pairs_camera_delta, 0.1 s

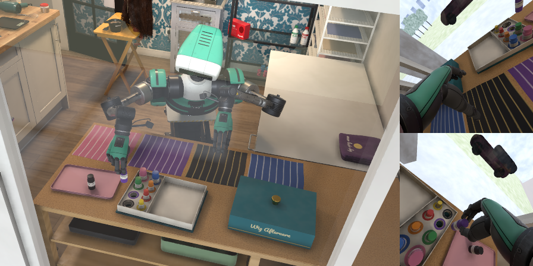R -302 141 1526, -7 80 59, -14 58 -80, 16, tips 15 30 124, 24 62 125, 6 61 125, -10 43 56, -22 42 51. L 76 38 1681, -7 80 59, 14 -58 80, 96, tips 15 12 123, 21 -106 124, 4 -106 125, -13 -107 122, -28 -104 102. Base. Camera 1993, 7 -80 -59

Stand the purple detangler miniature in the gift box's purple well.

R: position x=+31 y=+24 z=+8 rotation rx=-0.1 ry=+0.0 rz=+0.0 grip=-15 thumb thumb_x=+2 thumb_y=+13 thumb_z=-4 index index_x=-2 index_y=-9 index_z=-3 middle middle_x=+0 middle_y=-5 middle_z=-2 ring ring_x=+0 ring_y=+0 ring_z=+0 little little_x=+0 little_y=+0 little_z=+0 | L: position x=+0 y=+0 z=+0 | base forward=+0 left=+0 turn_left=+0.0
